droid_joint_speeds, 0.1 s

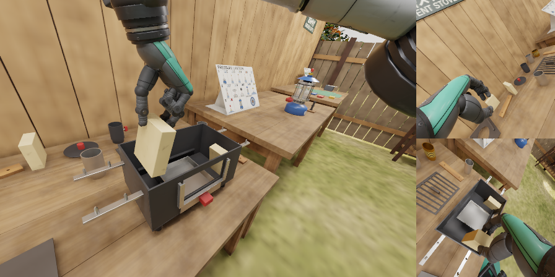R joints 155 13 -104 74 114 -105 119, 574 -13 288, -15 32 -94, 42 -84 -35, 24, tips 15 28 124, 25 67 125, 7 67 125, -10 43 56, -22 42 50. L joints -55 63 117 127 94 -57 15, 480 434 322, 48 -1 -88, -88 0 -48, 20, tips 15 -30 124, 24 -64 125, 6 -65 125, -10 -41 66, -21 -39 60. Torso joints 51. Base. Head -17 6. Camera 284 -27 418, 82 -30 -49, -27 -95 13

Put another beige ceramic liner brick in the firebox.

[-0.16, -0.23, -0.11, -0.06, -0.11, -0.02, 0.04, 0.90, 0.000, 0.000, 0.000, 0.000, 0.000, 0.000, 0.000, 0.000, 0.000, 0.000, 0.000, 0.000, 0.000, 0.000, 0.000, 0.00, 0.01, -0.01, -0.01, 0.00, 0.01, -0.01, 0.79, 0.000, 0.000, 0.000, 0.000, 0.000, 0.000, 0.000, 0.000, 0.000, 0.000, 0.000, 0.000, 0.000, 0.000, 0.000, 0.000, 0.000, 0.000, 0.00, 0.00, 0.00]
